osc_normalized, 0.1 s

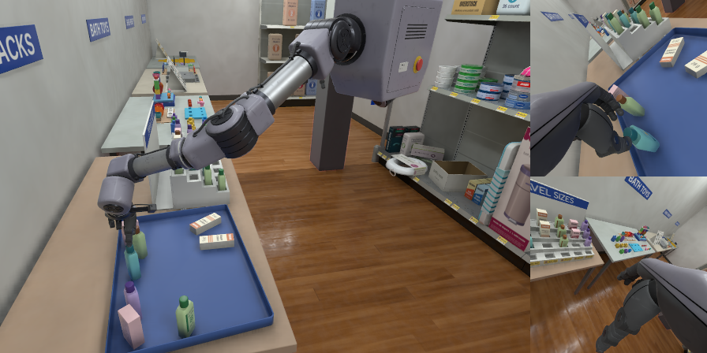R 432 -248 468, 0 0 -100, 100 0 0, 96, tips 15 -12 123, 26 105 124, 5 106 125, -16 106 122, -40 102 103. L 335 679 147, 4 8 -100, -89 45 0, 38, tips 15 -20 124, 23 -74 125, 5 -73 125, -11 -40 66, -27 -38 59. Base. Camera -492 954 742, 63 -63 -44, -70 -72 3

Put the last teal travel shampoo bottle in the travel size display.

[0.000, 0.000, 0.000, 0.000, 0.000, 0.000, -1.00, 0.000, 0.000, 0.000, 0.000, 0.000, 0.000, 0.000, 0.000, 0.000, 0.000, 0.000, 0.000, 0.000, 0.000, 0.000, -0.001, 0.004, -0.001, -0.004, -0.005, -0.003, 0.19, 0.000, 0.000, 0.000, 0.000, 0.000, 0.000, 0.000, 0.000, 0.000, 0.000, 0.000, 0.000, 0.000, 0.000, 0.000, 0.000, 0.000, 0.000]
